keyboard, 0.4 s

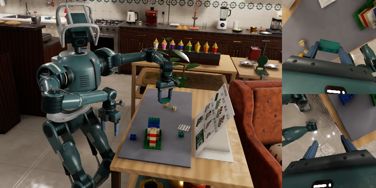R -140 725 1195, 1 100 0, 84 0 -54, 75. L 166 659 1477, -1 100 1, -87 -1 -49, 62. Base. Camera 811, 1 39 92, 100 -3 0

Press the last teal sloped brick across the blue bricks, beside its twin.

L> a30 r10 s92 e14 x10
